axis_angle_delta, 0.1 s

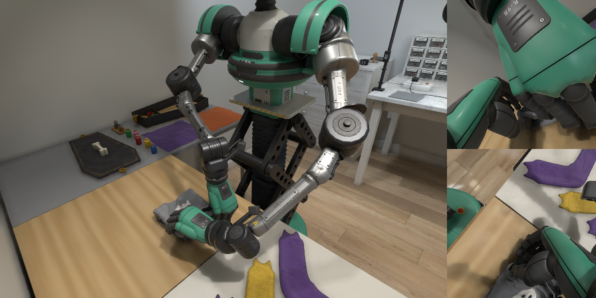R 399 135 796, -1 -55 -84, 1 84 -55, 17, tips 15 31 124, 21 63 125, 4 63 125, -13 64 121, -28 65 109. L 513 126 796, 10 -58 -81, -15 80 -59, 21, tips 15 -29 124, 21 -65 125, 4 -65 125, -12 -65 122, -27 -67 109. Base. Camera 767 576 1330, -59 -64 -50, -72 69 -5

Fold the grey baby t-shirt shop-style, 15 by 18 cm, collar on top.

right position: 0.1 0.0 0.0; gripper: 1.8; thumb: 0.0 -0.1 0.0; index: 0.0 0.0 0.0; middle: 0.0 0.0 0.0; ring: 0.0 0.0 0.0; little: 0.0 0.0 0.0
left position: 0.0 0.0 0.0; gripper: 2.2; thumb: 0.0 0.1 0.0; index: 0.0 0.0 0.0; middle: 0.0 0.0 0.0; ring: 0.0 0.0 0.0; little: 0.0 0.0 0.0
base: 0.0 0.0 0.0
